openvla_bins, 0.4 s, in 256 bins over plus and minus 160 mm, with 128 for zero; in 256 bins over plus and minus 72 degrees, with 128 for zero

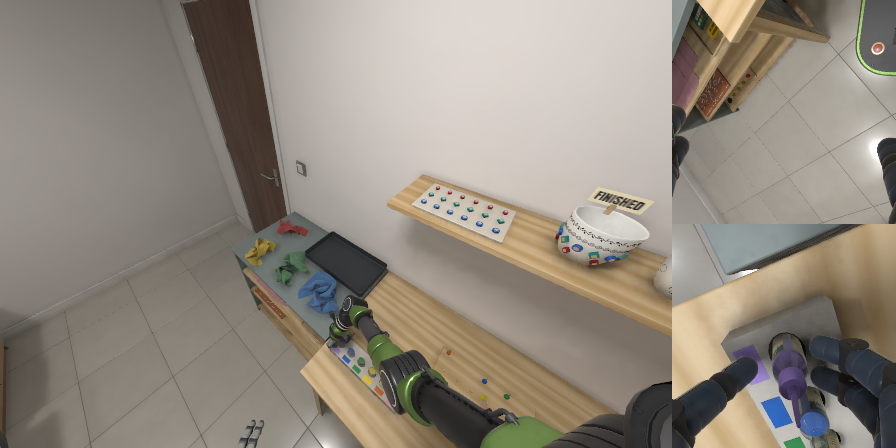R 19 504 958, 4 75 66, 85 -37 37, 35, tips 0 -27 145, 12 26 147, -12 26 146. L -217 608 571, 3 36 93, -4 93 -36, 126, tips 0 75 145, 12 -74 147, -12 -74 147. Base. Camera 1845, 0 -76 -65

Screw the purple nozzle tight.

128 129 128 128 128 128 56 128 132 128 128 125 128 128 124 128 128 128 128 128 128 128 255 128 128 128 128 128 128 128 128 128 128 128 128
